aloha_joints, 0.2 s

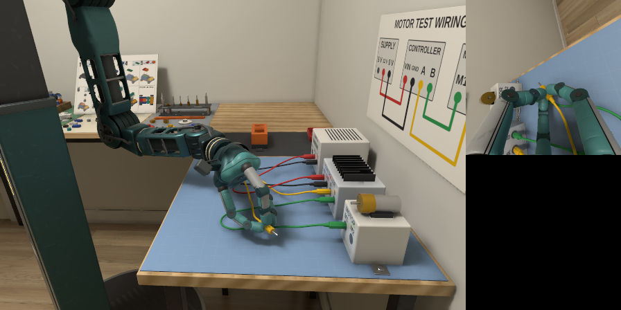R joints 72 -3 100 -81 -30 -98, 131 -492 45, -12 -78 -61, 16 59 -79, 3, tips 0 -3 147, 12 7 152, -11 7 151. Torso joints 641. Base. Camera -211 -781 364, 63 68 -39, 72 -69 -3
[1.250, -0.046, 1.748, -1.418, -0.520, -1.715, 0.02, 0.000, -0.003, 0.147, 0.012, 0.007, 0.152, -0.011, 0.007, 0.151, 0.641, 0.000, 0.000, 0.000]

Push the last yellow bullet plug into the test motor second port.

[1.388, 0.000, 1.664, -1.457, -0.193, -1.646, 0.00, 0.000, -0.002, 0.146, -0.003, -0.001, 0.143, 0.003, -0.001, 0.143, 0.641, 0.000, 0.000, 0.001]
